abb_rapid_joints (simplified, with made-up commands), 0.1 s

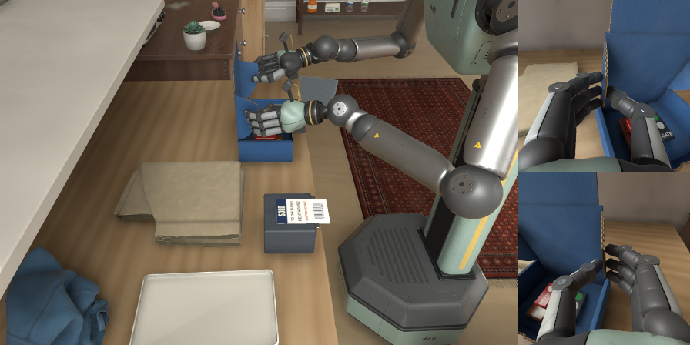R joints -6 28 -22 124 6 -34 112, 601 -143 148, 94 25 -25, 26 -96 2, 2, tips 0 -9 144, 23 11 146, 0 10 145, -23 9 145. L joints 28 44 -68 120 31 -41 127, 612 89 147, 91 -32 -25, -33 -94 0, 2, tips 0 10 144, 23 -10 145, 0 -10 146, -23 -9 145. Torso joints 732. Base. Camera 621 1012 721, -2 -77 -64, -100 3 -1
T_ROB_R: MoveAbsJ [-5.9,28.4,-21.7,124.2,6.0,-34.2,111.9], v10, fine, tool0;
T_ROB_R: g_MoveTo 1.9;
T_ROB_R: Set_thumb [0.0,-9.2,143.5];
T_ROB_R: Set_index [23.0,11.5,145.7];
T_ROB_R: Set_middle [0.0,10.3,145.5];
T_ROB_R: Set_ring [-23.0,9.3,145.3];
T_ROB_L: MoveAbsJ [28.4,44.1,-68.4,119.9,31.1,-40.7,126.5], v10, fine, tool0;
T_ROB_L: g_MoveTo 1.5;
T_ROB_L: Set_thumb [0.0,9.7,144.3];
T_ROB_L: Set_index [23.0,-10.4,145.4];
T_ROB_L: Set_middle [0.0,-9.5,146.1];
T_ROB_L: Set_ring [-23.0,-8.8,144.9];
Set_torso [732.3];
Set_base [0.0,0.0,0.0];

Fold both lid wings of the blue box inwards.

T_ROB_R: MoveAbsJ [-5.4,32.1,-19.4,123.7,-1.4,-31.2,119.1], v150, fine, tool0;
T_ROB_R: g_MoveTo 23.3;
T_ROB_R: Set_thumb [0.0,-24.2,144.5];
T_ROB_R: Set_index [23.0,21.5,146.7];
T_ROB_R: Set_middle [0.0,22.3,146.5];
T_ROB_R: Set_ring [-23.0,22.3,146.3];
T_ROB_L: MoveAbsJ [29.6,47.5,-67.9,119.8,24.5,-36.5,132.5], v150, fine, tool0;
T_ROB_L: g_MoveTo 23.1;
T_ROB_L: Set_thumb [0.0,23.7,144.3];
T_ROB_L: Set_index [23.0,-20.4,146.4];
T_ROB_L: Set_middle [0.0,-22.5,146.1];
T_ROB_L: Set_ring [-23.0,-21.8,145.9];
Set_base [-0.1,-0.1,0.0];
